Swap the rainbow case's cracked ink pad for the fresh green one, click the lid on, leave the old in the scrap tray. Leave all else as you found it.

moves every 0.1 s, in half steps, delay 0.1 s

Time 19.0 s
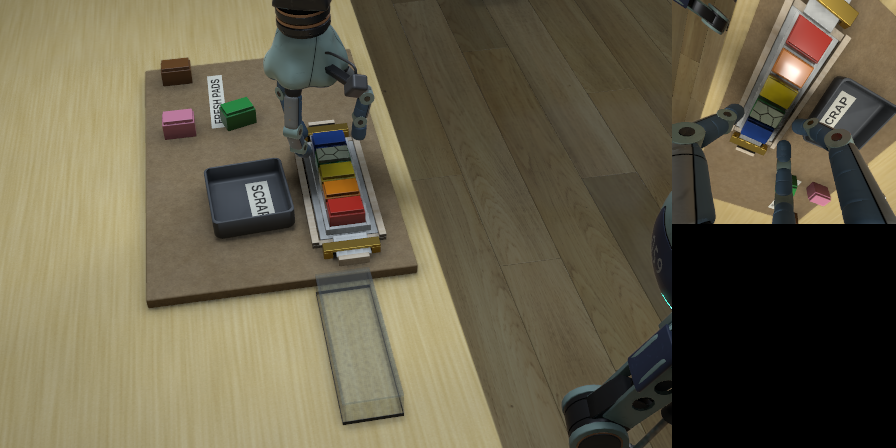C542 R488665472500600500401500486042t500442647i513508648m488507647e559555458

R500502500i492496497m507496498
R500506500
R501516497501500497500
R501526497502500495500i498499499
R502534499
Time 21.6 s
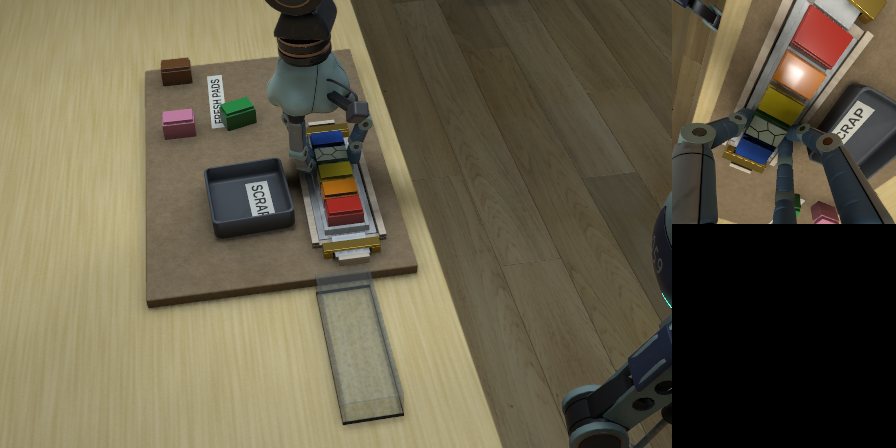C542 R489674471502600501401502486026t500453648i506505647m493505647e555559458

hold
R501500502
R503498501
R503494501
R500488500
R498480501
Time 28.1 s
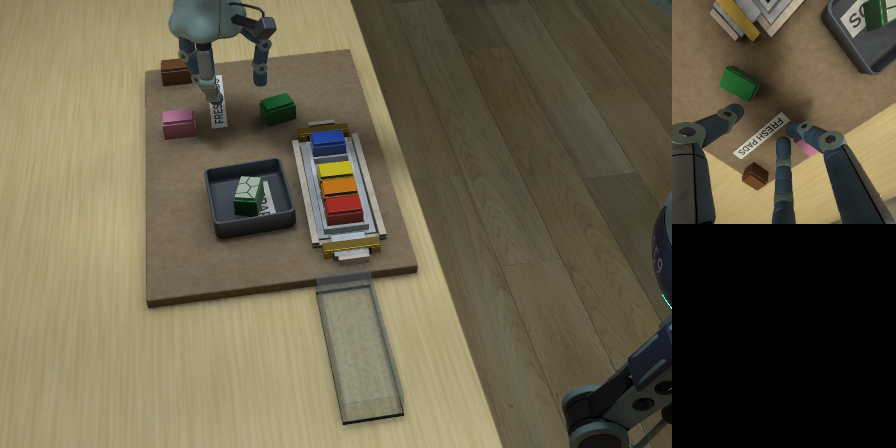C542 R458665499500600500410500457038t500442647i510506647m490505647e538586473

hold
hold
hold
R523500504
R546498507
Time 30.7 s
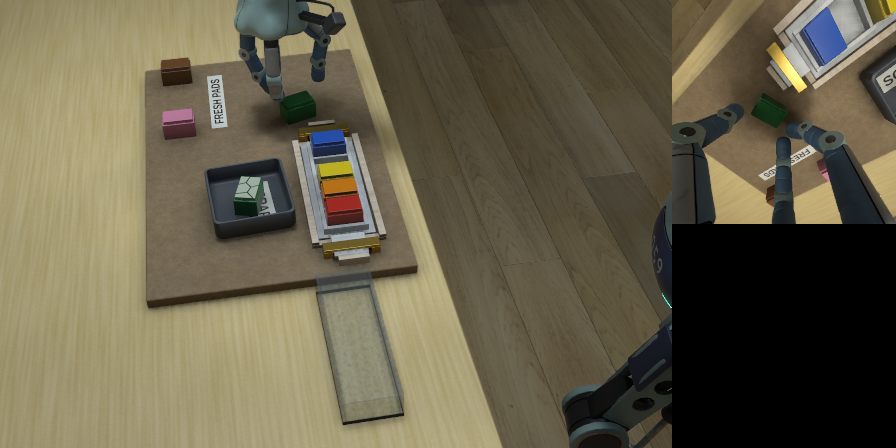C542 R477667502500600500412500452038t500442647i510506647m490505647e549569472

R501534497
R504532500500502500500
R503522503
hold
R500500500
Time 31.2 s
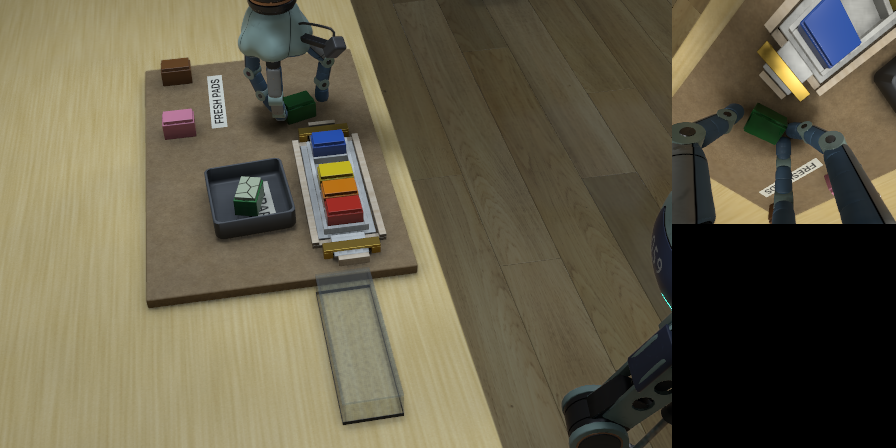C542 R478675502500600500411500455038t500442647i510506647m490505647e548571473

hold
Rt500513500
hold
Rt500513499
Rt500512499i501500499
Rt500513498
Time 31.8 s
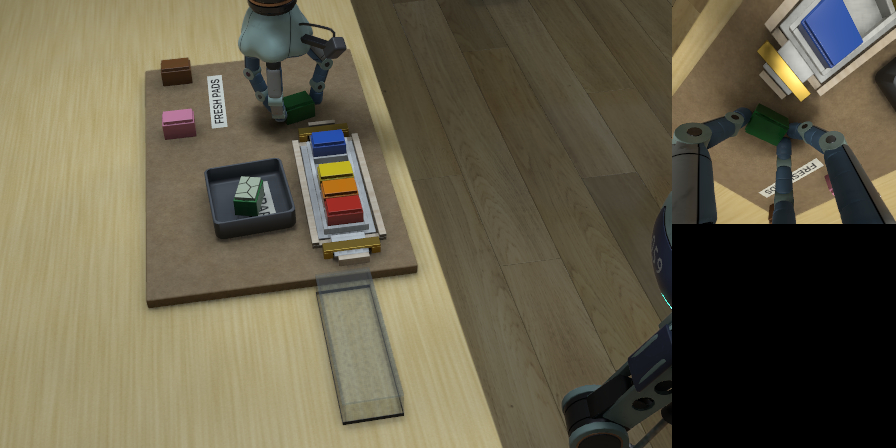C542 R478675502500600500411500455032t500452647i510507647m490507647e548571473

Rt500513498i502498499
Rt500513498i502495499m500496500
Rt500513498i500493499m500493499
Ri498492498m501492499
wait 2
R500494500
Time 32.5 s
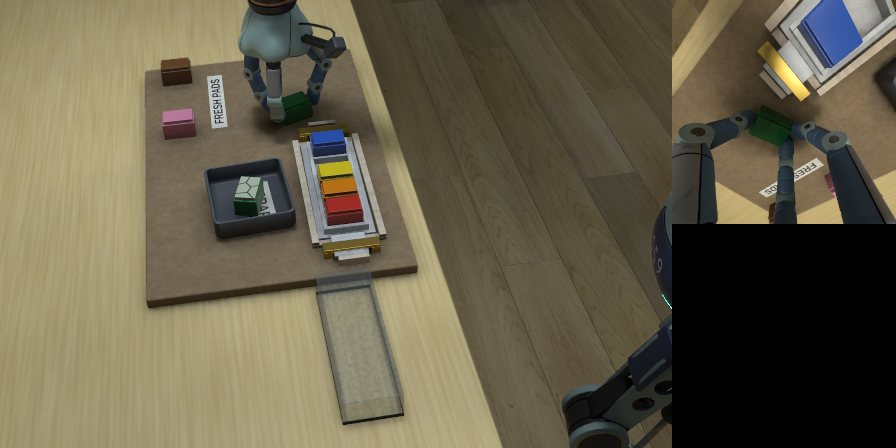C542 R478675502500600500411500455031t500456647i511509647m491509648e548571473

R500484500
R500464500
R501448497500502500500
R509448479503508503500
R518456458504514505500
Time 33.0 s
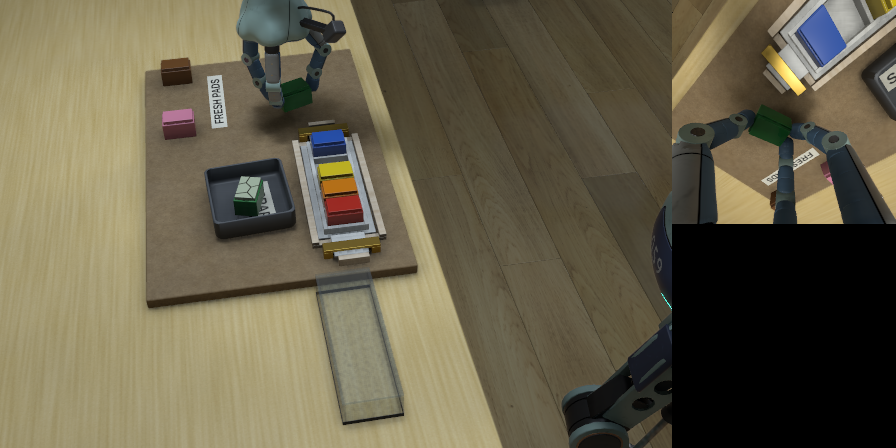C542 R478666501499600500410500457031t500456647i511509647m490509648e552565470

R528468435507520506500
R534476418507526508500
R537486410507530508500
R537496410509530507500
R530512423509524505500
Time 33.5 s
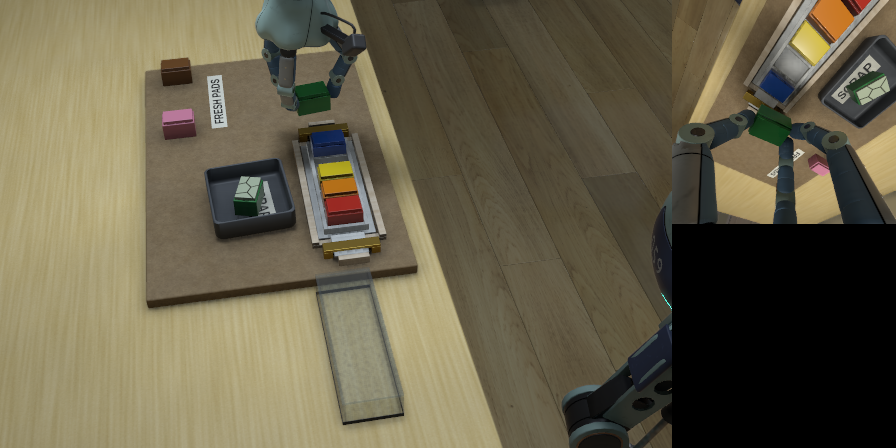C542 R487660481493599508403495478031t500456647i511509647m490509648e564552457

R523522444506518504500
R514522471503510501500
R505516491500504500500
R500510500
hold
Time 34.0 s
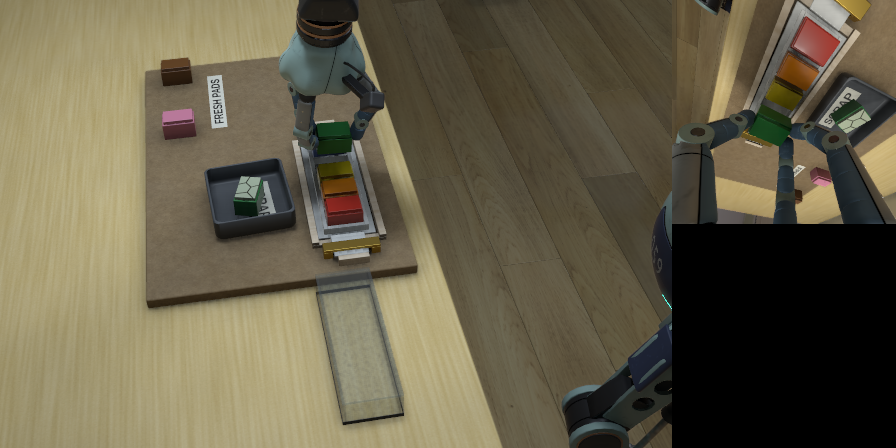C542 R491664471492599513401493489031t500456647i511509647m490509648e564551454

hold
R498514501500502500500
R497528503500504500500
R495530504
R497524503
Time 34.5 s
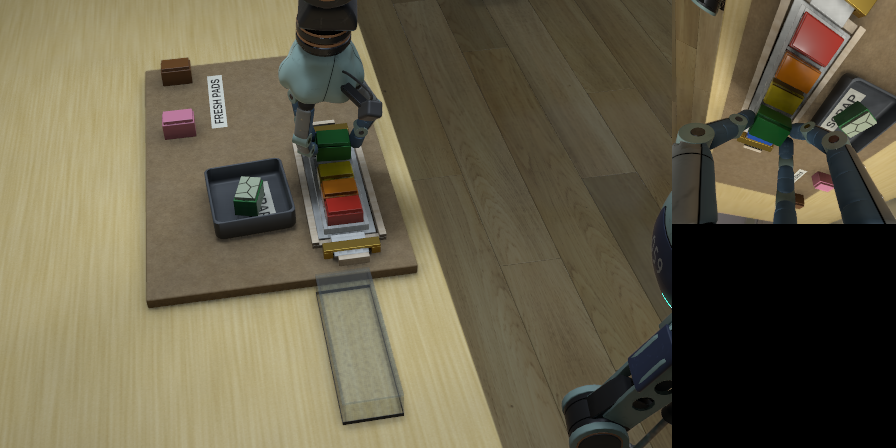C542 R490668472492599513401493491031t500456647i511509647m490509648e562553454

R506514498
R510506494497500499500
R506506498490500491500
R497512503483500483500
R490514506483500485500
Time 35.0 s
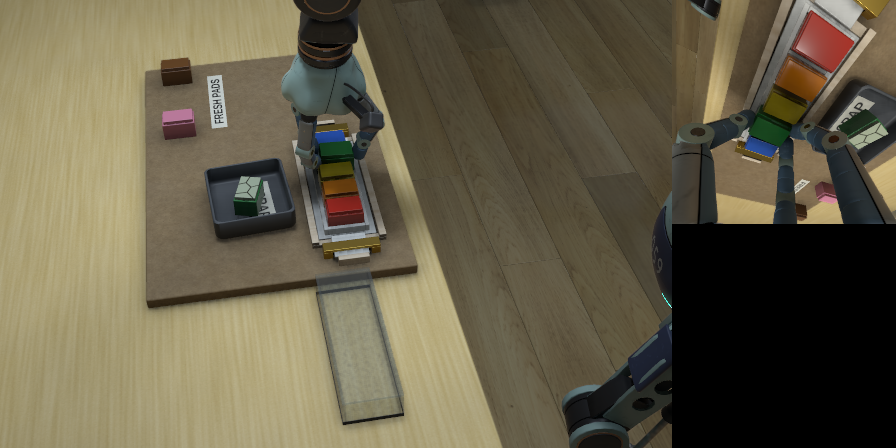C542 R491671471497600508400497491031t500456647i510509647m490509648e559556456

R490516506487500490500m499496499
R493514503491500495500i500494499m497495499
R494512502t500512499i500496500m496495499
Ri500497500m497495499
Rm498494499
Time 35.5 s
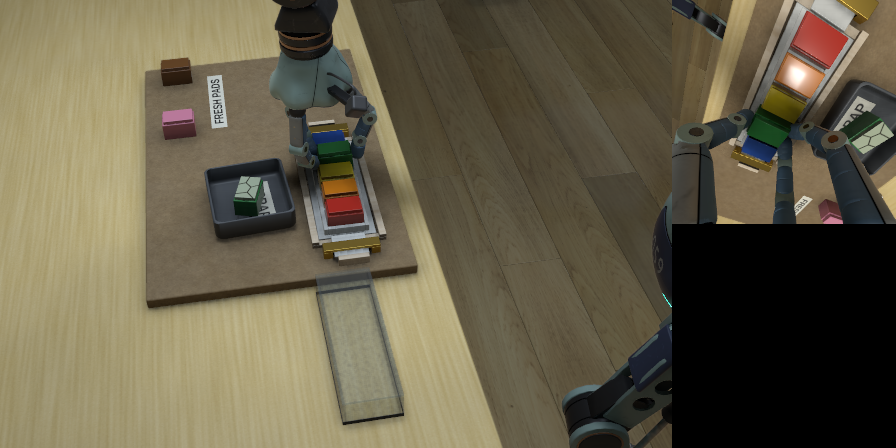C542 R490672472504600500401504491031t500454647i510507646m489507647e555559458

R496508501t500512498i501498500
R496496501
R496482501504500505500
R505468496515494522500
R512462491524490538500
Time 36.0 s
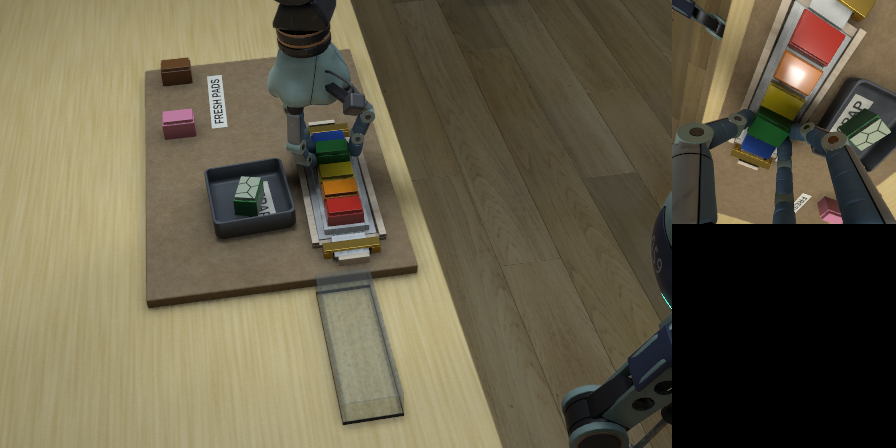C542 R490670472501600503400502491032t500455647i509509647m488508647e560555456

R512472491517492527500
R503488497
hold
hold
hold
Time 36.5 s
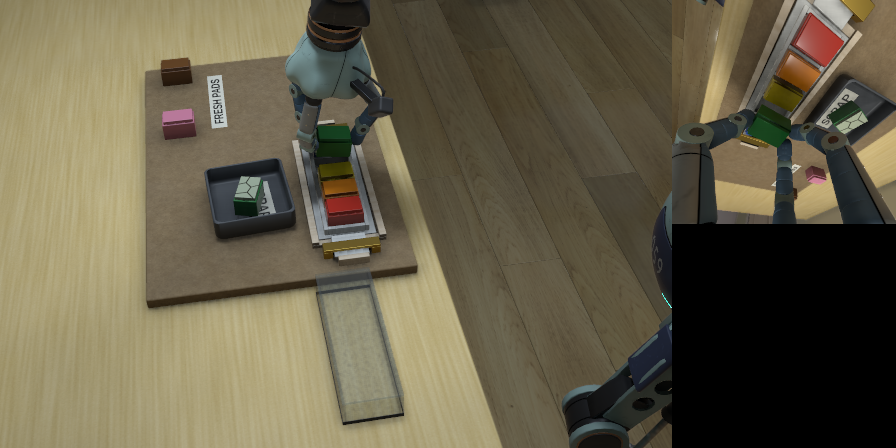C542 R491665471485598512402487485032t500455647i509509647m488508647e566549454

R502498499
hold
hold
R501514497506496498500
R500526496509494496500
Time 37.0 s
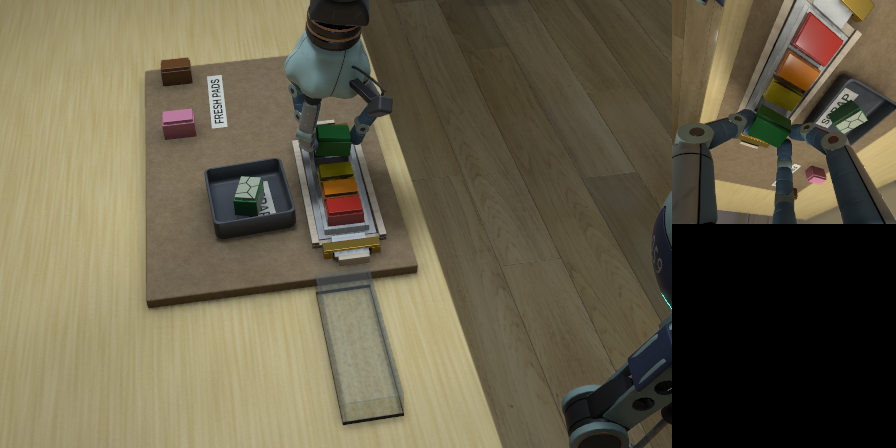C542 R491665471486598513402487485032t500455647i509509647m488508647e566550454

R499530496507496497500
R497524499
R506514498
R511506496499500498500
R506506498490500491500
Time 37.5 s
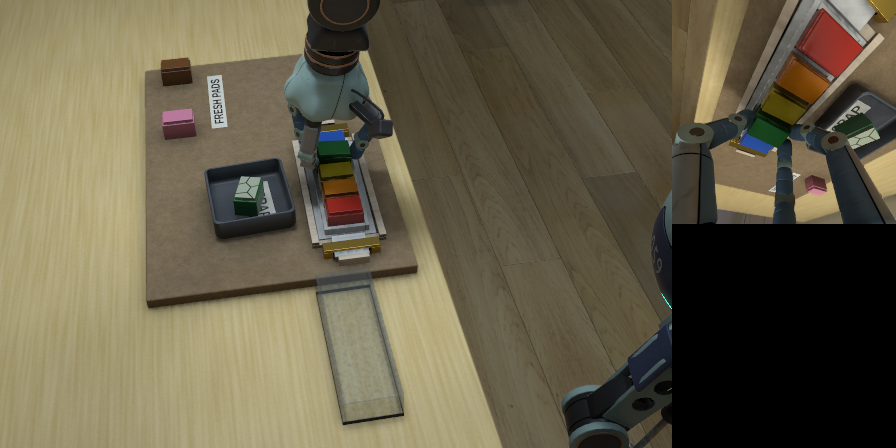C542 R491671471487598517402490482032t500456647i509509647m488508647e563552453

R501512502483500483500
R495516504483500483500i501495500m500493499
R493514503487500488500
R494510502
Rt500510498i500496499
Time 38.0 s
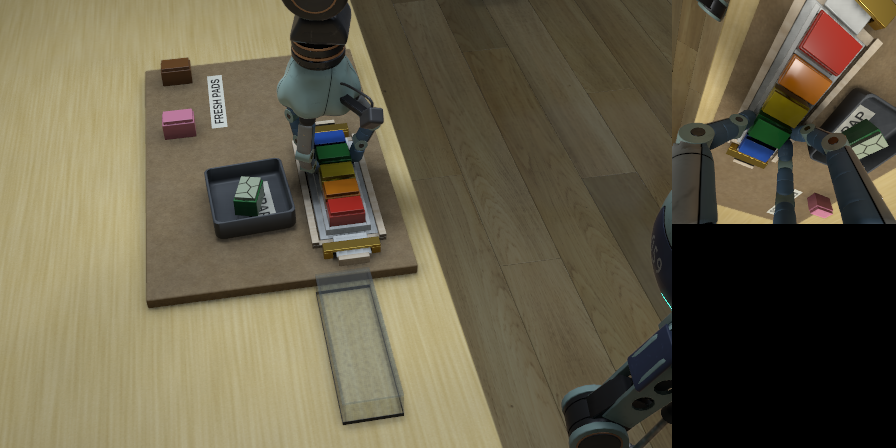C542 R491673471498600505402499482032t500456646i508510647m488509647e558557457

hold
hold
Rt500488500i503502500m501496499
Rt500489500m502495498
Rt500489500m502493498
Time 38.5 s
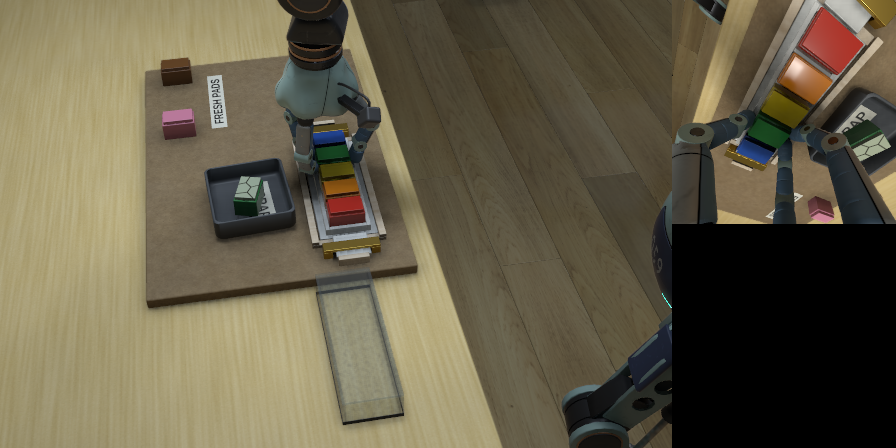C542 R490674471498600505402499482035t500452646i509510646m487508647e557557457

Rt500490500i504502500m504493497
Rt500496500i505502501
Rt500499500i505502501m505494497
Rt500502500i500500501m504495497
Rm504496498
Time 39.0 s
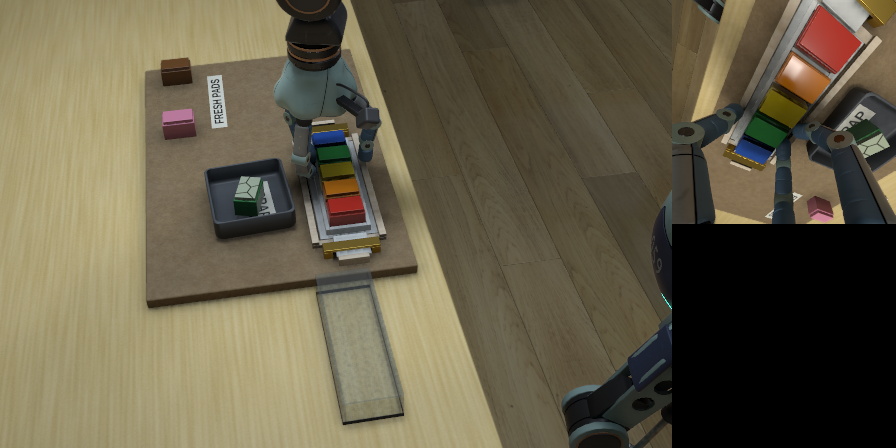C542 R490674471498600505402499482044t500442646i514513647m489506646e557557457

Ri497499500m503497498
Rm502498499
Rm501498499
Rm500499500
hold
R495498498m500498501
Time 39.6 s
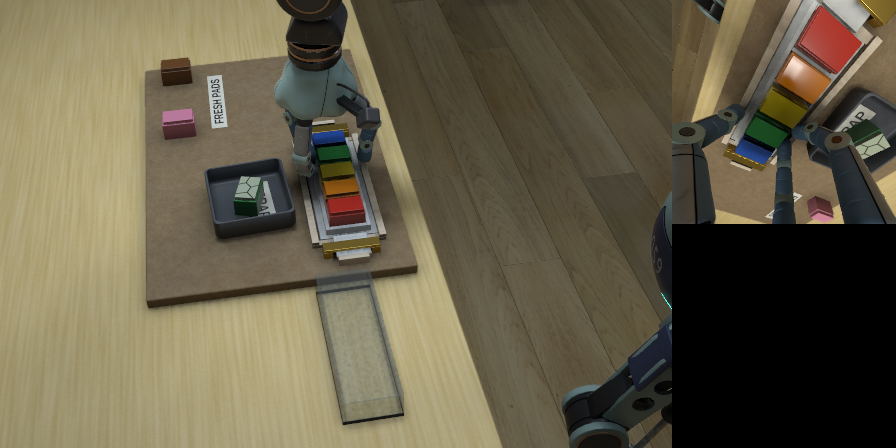C542 R490674471498600505402499482042t500443647i511512647m489507646e557557457

R488494496m500498501
R490476497
R503462501497500499500i502498500m500501500
R532470511495504498500m500501499
R554490517492508497500t500499500i503498499
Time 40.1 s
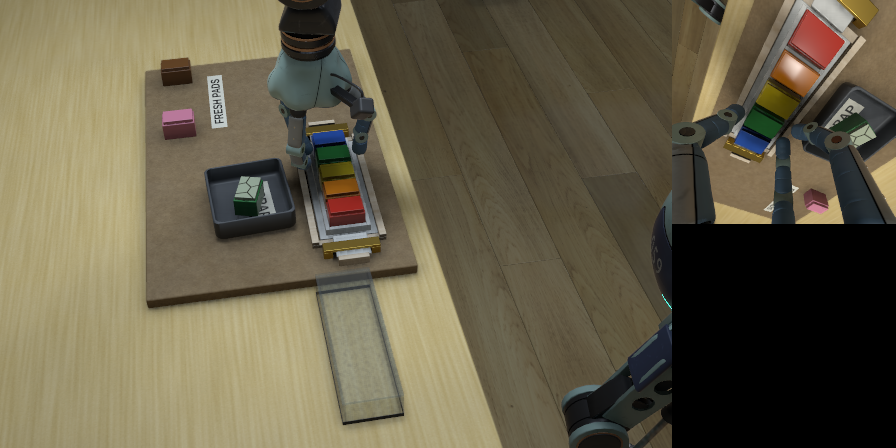C542 R490668471498600503402499483042t500443647i512511647m488506647e561554457

R542506513
R517516506497502499500i502499500
R503520501
R500518500
R502520499m500502501
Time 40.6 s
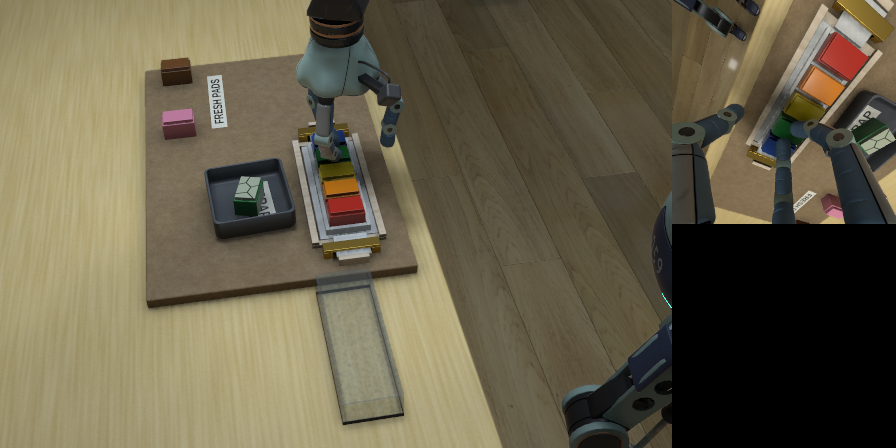C542 R497669473499600500401499486042t500442647i514508646m489505646e562553458

Ri501500501
Rm499501501
hold
R503514501i501500501
R503504501i500500501m500501501
R501492502t500499500i501501500m499501500
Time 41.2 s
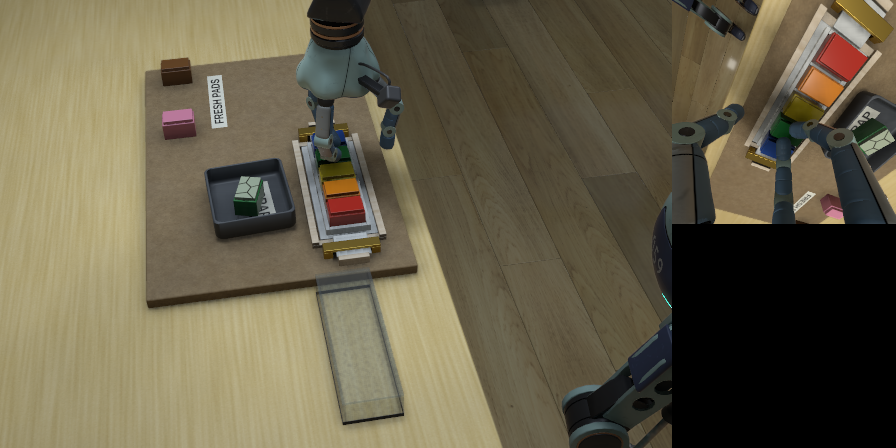C542 R497670473499600500401499486040t500442647i513508645m491506645e563553458

R501476502t500496500i503501500m497501500
R500464496t500490500i516509501m484509501
R499462466t500483500i535520502m465520502
R498466430t500489500m464521502
R498478397t500496500
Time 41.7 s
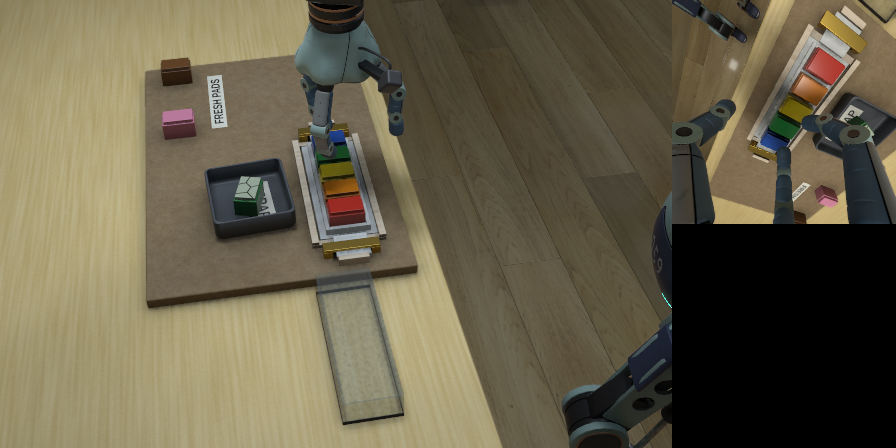C542 R497661466500600500401500486092t500427647i540523648m463521648e567549454

R498488376t500505500i510505499
R497496370t500508500m495503499
R497500370t500509500
R499504369t500509500
R499508369t500508500
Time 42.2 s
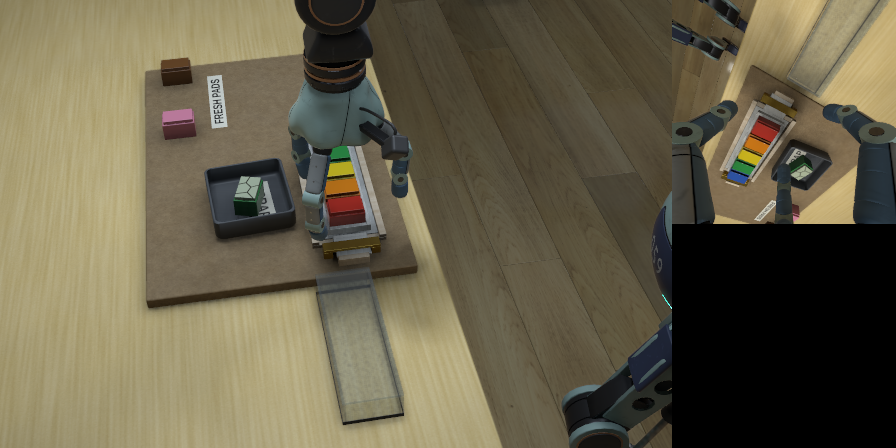C542 R497660431500600501401500486102t500437647i550528647m450529647e567549442

R499514369
R498518376
R498526397
R499532427
R500526461
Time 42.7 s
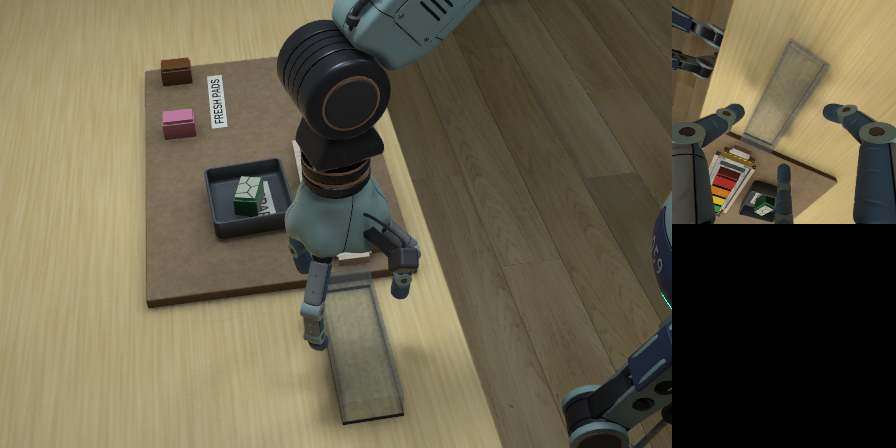C542 R497666401500600501401500486099t500442647i550528647m450529647e562555429

R499516487
hold
hold
hold
R506522500500498500500
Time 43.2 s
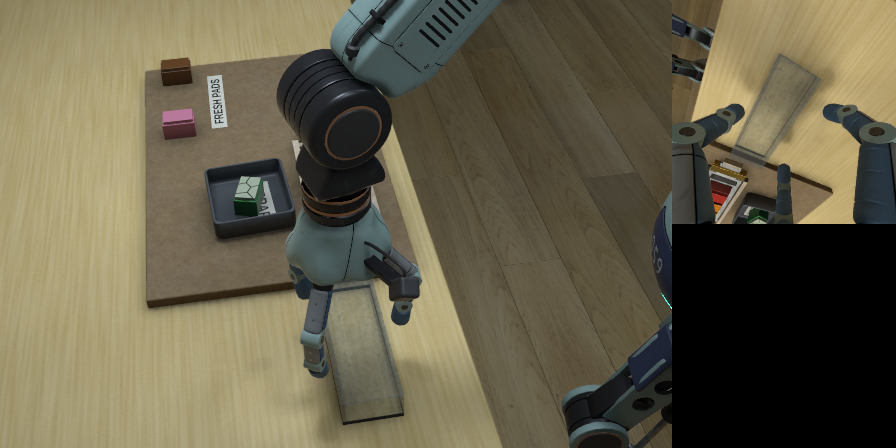C542 R497668400500600500401500486099t500442647i550528647m450529647e561556428

R511542500
R506548500
R502540499
R501524502
hold
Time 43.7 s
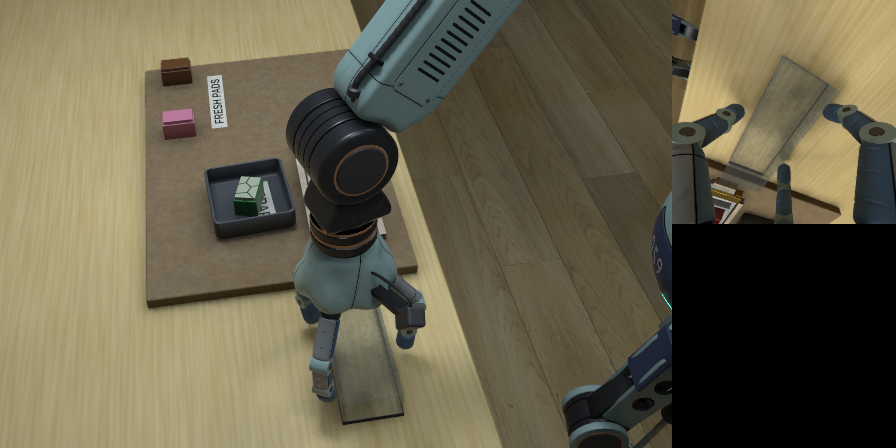C542 R498678400500600500401500485099t500442647i550528647m450529647e558559426

hold
hold
Rt500504500i495497500m505497500
Rt500510500i490494500m510494500
Rt500510500i490494500m511494500
Rt500508500i496498500m504498500
